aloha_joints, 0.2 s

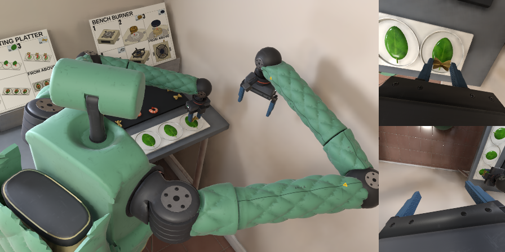R joints 93 48 -78 116 -82 102 -111, 679 -178 414, 0 0 -100, 0 100 0, 110. L joints 69 35 -86 95 67 -87 -51, 802 133 54, 4 10 -99, 93 -37 0, 41. Torso joints 807. Base. Camera -382 -510 1365, 61 34 -71, 57 -81 10
[1.211, 0.616, -1.500, 1.657, 1.173, -1.520, -0.896, 0.37, 1.619, 0.839, -1.361, 2.030, -1.439, 1.774, -1.934, 1.00, 0.807, 0.000, 0.000, 0.000]

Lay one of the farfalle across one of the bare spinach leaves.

[1.211, 0.618, -1.499, 1.657, 1.173, -1.519, -0.898, 0.33, 1.619, 0.839, -1.361, 2.031, -1.439, 1.774, -1.934, 1.00, 0.807, 0.000, 0.000, 0.000]
